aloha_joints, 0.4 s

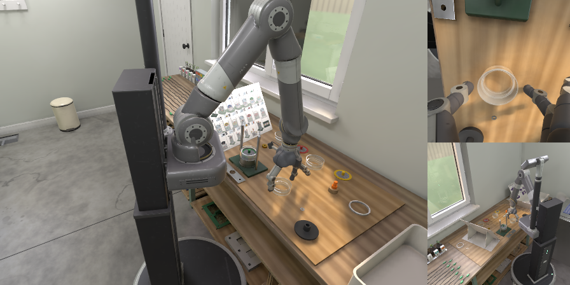R joints -4 31 4 133 -11 19 -16, 433 50 59, -1 0 -100, 91 42 -1, 103, tips 0 -64 176, 30 125 157, 0 62 178, -30 125 157. Torso joints 804. Base. Camera 26 -730 780, 12 84 -53, 99 -14 0
[-0.075, 0.535, 0.062, 2.326, -0.194, 0.333, -0.278, 0.68, 0.000, -0.064, 0.176, 0.030, 0.125, 0.157, 0.000, 0.062, 0.178, -0.030, 0.125, 0.157, 0.804, 0.000, 0.000, 0.000]

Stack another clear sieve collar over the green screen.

[-0.082, 0.563, 0.056, 2.324, -0.189, 0.302, -0.265, 0.68, 0.000, -0.064, 0.175, 0.030, 0.125, 0.157, 0.000, 0.063, 0.178, -0.030, 0.124, 0.157, 0.804, 0.000, 0.000, 0.000]
